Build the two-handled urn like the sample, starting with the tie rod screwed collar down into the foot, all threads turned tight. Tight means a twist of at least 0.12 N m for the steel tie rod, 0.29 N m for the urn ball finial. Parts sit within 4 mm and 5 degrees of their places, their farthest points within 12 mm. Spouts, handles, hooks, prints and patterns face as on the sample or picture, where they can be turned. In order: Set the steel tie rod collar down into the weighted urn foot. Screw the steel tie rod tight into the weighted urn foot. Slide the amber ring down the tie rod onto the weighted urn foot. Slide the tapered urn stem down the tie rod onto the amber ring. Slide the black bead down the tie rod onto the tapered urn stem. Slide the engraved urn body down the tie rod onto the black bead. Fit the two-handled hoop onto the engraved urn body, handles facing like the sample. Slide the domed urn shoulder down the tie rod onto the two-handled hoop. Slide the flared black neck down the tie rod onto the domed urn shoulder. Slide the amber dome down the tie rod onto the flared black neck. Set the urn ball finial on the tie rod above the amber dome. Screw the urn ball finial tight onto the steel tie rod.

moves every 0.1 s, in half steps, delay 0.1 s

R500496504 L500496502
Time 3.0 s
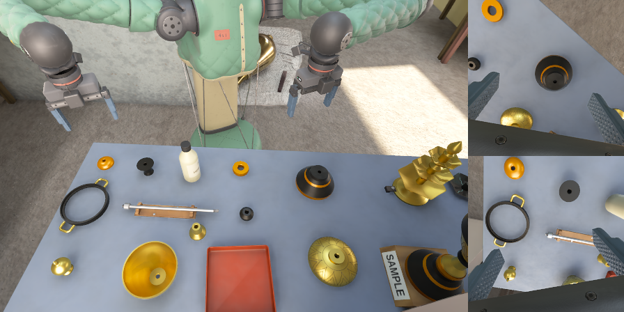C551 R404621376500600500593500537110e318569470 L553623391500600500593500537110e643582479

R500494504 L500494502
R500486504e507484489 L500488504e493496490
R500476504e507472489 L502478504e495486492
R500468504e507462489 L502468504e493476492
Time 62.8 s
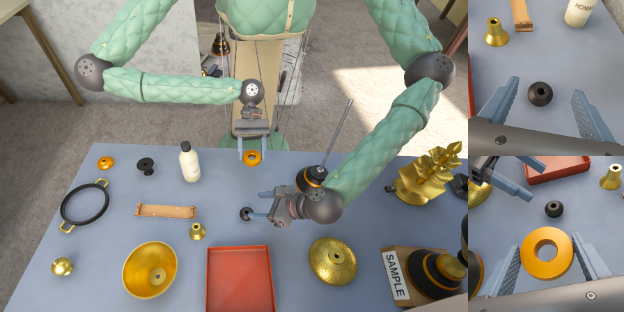C551 R514665378502565424400500498062e389616431 L515674342429562533543500590065e639605412

R544400467500478500500
R544400468500478500500
R545400470500478500500
R548402474499478498500
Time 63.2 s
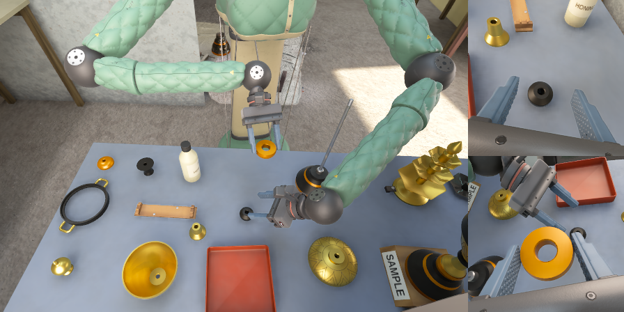C551 R524641369516565426402500479062e391605423 L515674342429562533543500590065e639605412

R553398474499478498500
R553400476498478501500
R554400478498476501500
R556402484500474500500
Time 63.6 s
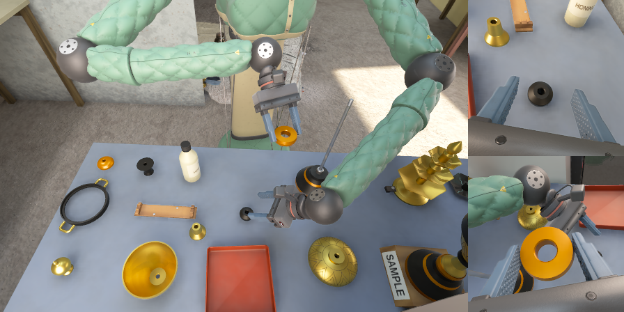C551 R535620363528564429407500463062e395595415 L515674342429562533543500590065e639605412

R559402489500472500500
R561414499500470500500
R563422505499468498500
R549450509499474498500
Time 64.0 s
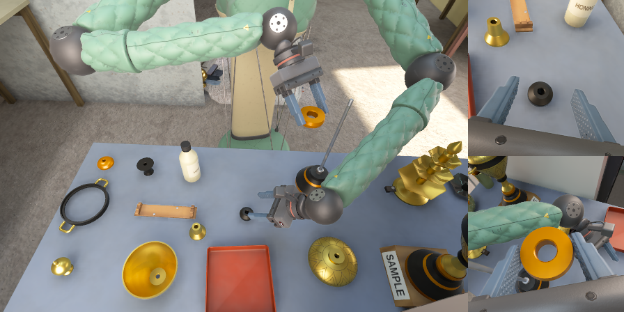C551 R547603361541565436416500446062e400583407 L515674342429562533543500590065e639605412

R532474513500480500500
R514492510500490500500
hold
hold
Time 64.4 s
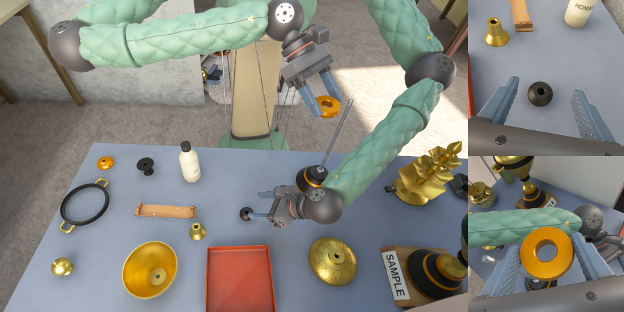C551 R554596362551565443425501434062e403579404 L515674342429562533543500590065e639604412

hold
hold
hold
R523496513
R545496527
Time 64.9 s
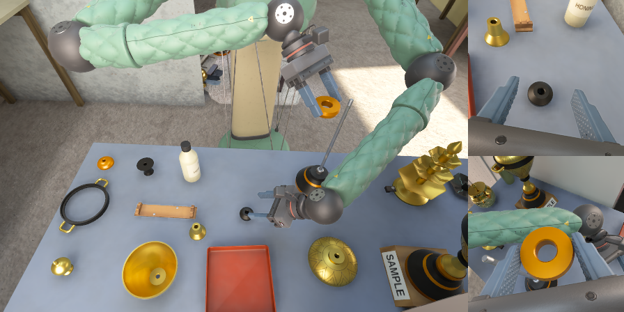C551 R554596362550565443425500434062e403579404 L515674342429562533543500590065e639604412

R561498539498500501500 L501496502501500502500
R569498543
R567496543
R557498538
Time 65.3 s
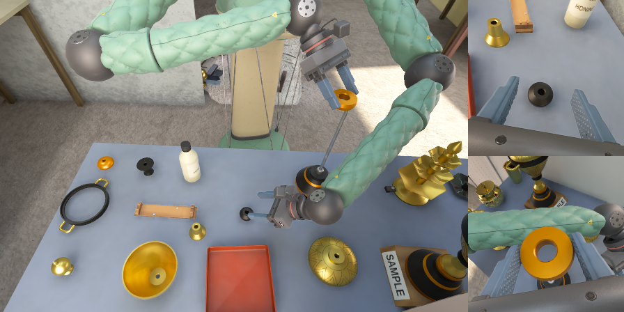C551 R565597369550564442425500434062e415581398 L515674342429561534543500590065e639605413

R536512526
R517530513
R506554506
R501574504
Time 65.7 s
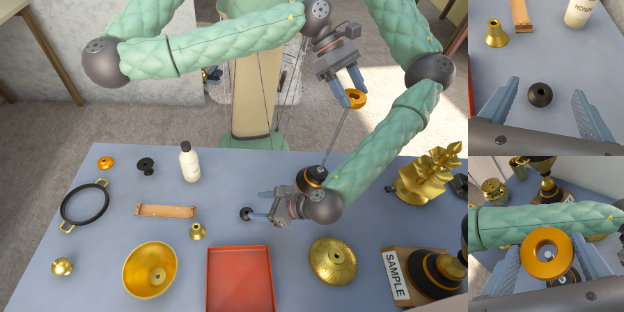C551 R574602374550564442425500434062e423584394 L515674342429561534543500590065e639605412

R501590502
R501598502
R501602504
R501598504 L503496503
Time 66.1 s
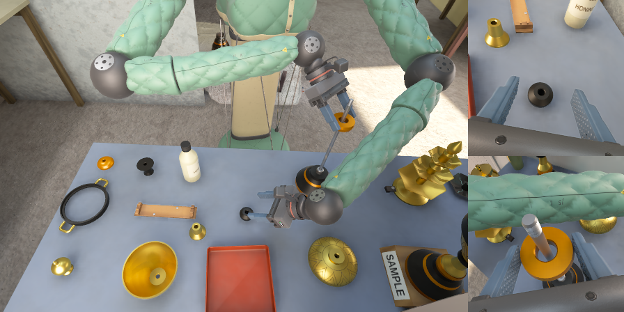C551 R574622374551564442425500434062e422595398 L515674342429561534543500590065e639605412

R501604504
R503600503
R501600504
R501598504
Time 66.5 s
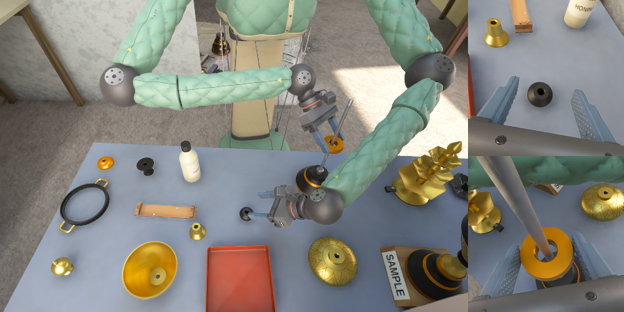C551 R574646374551564442425500434062e421608404 L515674342429561534543500590065e639605413

R501596504
R501586504
R501568504
R501550502
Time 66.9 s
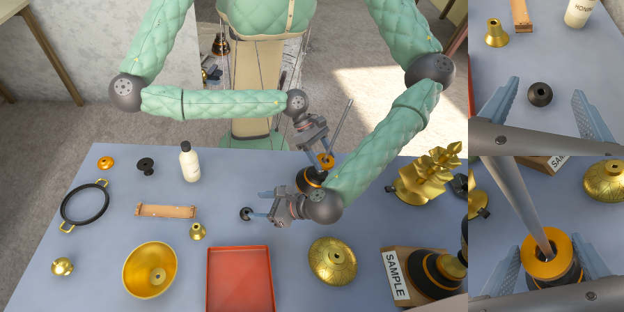C551 R574666374550564442425500434062e422618409 L515674342429561534543500590065e639605412

R501534502
R501526504
R501522504
R503522503
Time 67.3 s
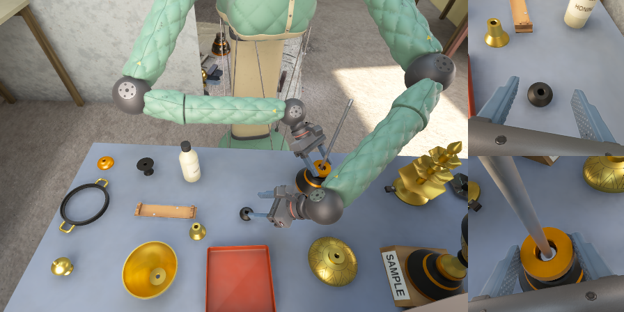C551 R574674374550564442425500434062e422622412 L515674342429561534543500590065e639605412

R503512503
R503502503
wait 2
R503500503501500502514
R503498503501500502517
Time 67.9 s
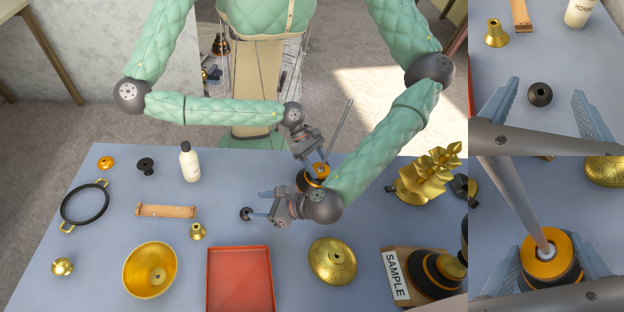C551 R574676374551564442425500434062e422624413 L515674342429561534543500590065e639605412

hold
hold
hold
R499494504
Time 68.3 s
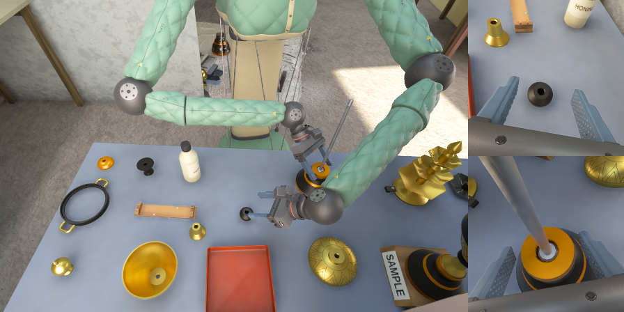C551 R574677374550565443425500434079e422624412 L515674342429561534543500590065e639605413

R485486520
R470478537
R461474547498498501500
R462474544494498500500e463498521
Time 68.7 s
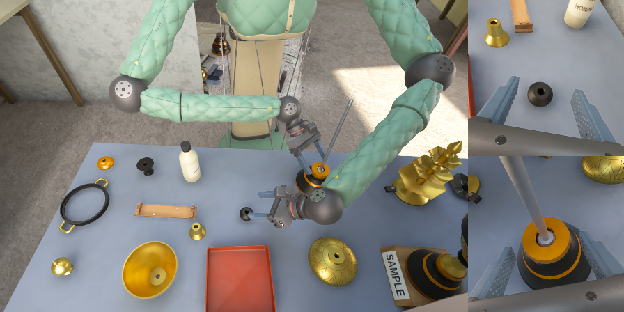C551 R570674380550565443425500434079e419623414 L515674342429561534543500590065e639605412

R468472532481494500500e464502525
R473470520465488501475
R464460506451482504500
R450446495445480506500
